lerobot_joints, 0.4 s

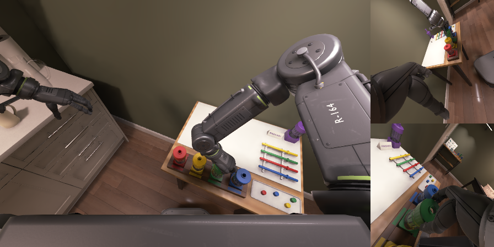R joints 100 11 -139 117 100 -75 -150, 313 -146 999, 1 -1 -100, -42 -91 1, 52, tips 12 6 104, 20 71 105, 5 71 105, -9 36 47, -18 35 43. L joints -47 98 39 95 130 -68 -74, 437 392 1168, 0 1 -100, -26 97 1, 81, tips 13 10 103, 18 -89 104, 3 -90 105, -11 -90 102, -24 -88 86. Torso joints 901. Base. Head 0 55. Camera 126 2 1560, 57 0 -82, 0 -100 0
{"right_j1.pos": 99.5, "right_j2.pos": 10.9, "right_j3.pos": -138.7, "right_j4.pos": 117.1, "right_j5.pos": 99.7, "right_j6.pos": -75.2, "right_j7.pos": -149.8, "right_grip.pos": 64, "right_thumb_x.pos": 12.0, "right_thumb_y.pos": 6.3, "right_thumb_z.pos": 104.3, "right_index_x.pos": 19.7, "right_index_y.pos": 70.7, "right_index_z.pos": 105.5, "right_middle_x.pos": 4.5, "right_middle_y.pos": 70.6, "right_middle_z.pos": 105.1, "right_ring_x.pos": -8.7, "right_ring_y.pos": 36.0, "right_ring_z.pos": 46.9, "right_little_x.pos": -18.4, "right_little_y.pos": 35.3, "right_little_z.pos": 42.6, "left_j1.pos": -47.0, "left_j2.pos": 98.5, "left_j3.pos": 39.2, "left_j4.pos": 95.5, "left_j5.pos": 130.2, "left_j6.pos": -67.5, "left_j7.pos": -73.8, "left_grip.pos": 100, "left_thumb_x.pos": 12.7, "left_thumb_y.pos": 10.4, "left_thumb_z.pos": 103.3, "left_index_x.pos": 17.7, "left_index_y.pos": -89.1, "left_index_z.pos": 104.2, "left_middle_x.pos": 3.4, "left_middle_y.pos": -89.6, "left_middle_z.pos": 105.2, "left_ring_x.pos": -10.5, "left_ring_y.pos": -90.1, "left_ring_z.pos": 102.1, "left_little_x.pos": -23.7, "left_little_y.pos": -87.9, "left_little_z.pos": 85.7, "t1.pos": 900.5, "forward.pos": 0.0, "left.pos": 0.0, "turn_left.pos": 0.0, "pan.pos": 0.0, "tilt.pos": 55.0}

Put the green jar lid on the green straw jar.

{"right_j1.pos": 96.7, "right_j2.pos": 10.1, "right_j3.pos": -139.9, "right_j4.pos": 114.8, "right_j5.pos": 97.7, "right_j6.pos": -74.1, "right_j7.pos": -149.5, "right_grip.pos": 46, "right_thumb_x.pos": 14.6, "right_thumb_y.pos": 43.3, "right_thumb_z.pos": 94.9, "right_index_x.pos": 18.1, "right_index_y.pos": 49.8, "right_index_z.pos": 102.4, "right_middle_x.pos": 4.3, "right_middle_y.pos": 51.8, "right_middle_z.pos": 100.2, "right_ring_x.pos": -9.0, "right_ring_y.pos": 35.4, "right_ring_z.pos": 46.7, "right_little_x.pos": -18.1, "right_little_y.pos": 35.3, "right_little_z.pos": 42.5, "left_j1.pos": -47.0, "left_j2.pos": 98.5, "left_j3.pos": 39.2, "left_j4.pos": 95.5, "left_j5.pos": 130.2, "left_j6.pos": -67.5, "left_j7.pos": -73.8, "left_grip.pos": 100, "left_thumb_x.pos": 12.7, "left_thumb_y.pos": 10.4, "left_thumb_z.pos": 103.3, "left_index_x.pos": 17.7, "left_index_y.pos": -89.1, "left_index_z.pos": 104.2, "left_middle_x.pos": 3.4, "left_middle_y.pos": -89.6, "left_middle_z.pos": 105.2, "left_ring_x.pos": -10.5, "left_ring_y.pos": -90.1, "left_ring_z.pos": 102.1, "left_little_x.pos": -23.7, "left_little_y.pos": -87.9, "left_little_z.pos": 85.7, "t1.pos": 900.6, "forward.pos": 0.0, "left.pos": -0.1, "turn_left.pos": 0.0, "pan.pos": 0.0, "tilt.pos": 55.0}
